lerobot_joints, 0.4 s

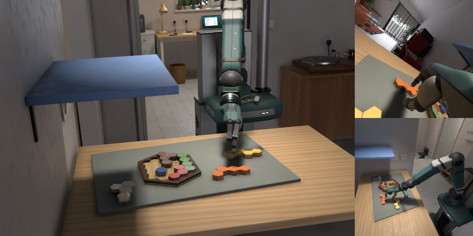R joints 19 18 119 -12 2, 613 -176 67, 29 -8 -95, 89 -34 30, 22, tips 15 21 124, 15 72 126, 7 43 74. Torso joints 564. Base. Camera 1664 -515 531, -94 15 -31, 17 98 -4
{"j1.pos": 19.3, "j2.pos": 18.3, "j3.pos": 119.3, "j4.pos": -12.3, "j5.pos": 1.8, "grip.pos": 23, "thumb_x.pos": 15.2, "thumb_y.pos": 20.6, "thumb_z.pos": 124.3, "index_x.pos": 14.9, "index_y.pos": 72.4, "index_z.pos": 125.7, "middle_x.pos": 6.6, "middle_y.pos": 43.1, "middle_z.pos": 74.3, "t1.pos": 563.6, "forward.pos": 0.0, "left.pos": 0.0, "turn_left.pos": 0.0}

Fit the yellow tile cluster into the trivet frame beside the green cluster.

{"j1.pos": 17.8, "j2.pos": 18.2, "j3.pos": 120.2, "j4.pos": -14.5, "j5.pos": 0.2, "grip.pos": 23, "thumb_x.pos": 15.2, "thumb_y.pos": 20.7, "thumb_z.pos": 124.3, "index_x.pos": 14.8, "index_y.pos": 73.0, "index_z.pos": 125.7, "middle_x.pos": 6.5, "middle_y.pos": 43.2, "middle_z.pos": 73.7, "t1.pos": 563.6, "forward.pos": 0.0, "left.pos": 0.0, "turn_left.pos": 0.0}
